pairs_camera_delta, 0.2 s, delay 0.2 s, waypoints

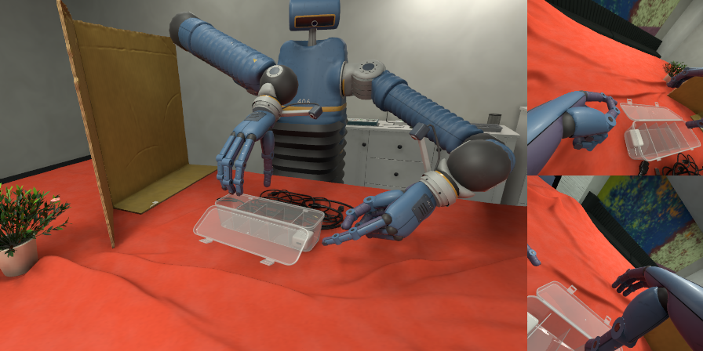R -21 18 600, -8 98 15, -52 9 -85, 98, tips 15 -15 141, 23 98 142, 6 98 142, -10 99 137. L 158 80 570, -68 23 69, 46 -60 65, 0, tips 35 -90 107, 29 -118 142, 6 -31 68, -9 -29 62. Camera 357, -3 -94 -33

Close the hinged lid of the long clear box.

R: position x=-1 y=-2 z=+0 rotation rx=+0.3 ry=+0.1 rz=-0.2 grip=+1 thumb thumb_x=+0 thumb_y=+0 thumb_z=+0 index index_x=+0 index_y=+0 index_z=+0 middle middle_x=+0 middle_y=+0 middle_z=+0 ring ring_x=+0 ring_y=+0 ring_z=+0 | L: position x=-2 y=+4 z=+5 thumb thumb_x=+1 thumb_y=+0 thumb_z=+0 index index_x=+0 index_y=+0 index_z=+0 middle middle_x=+0 middle_y=+0 middle_z=+0 ring ring_x=+0 ring_y=+1 ring_z=+0
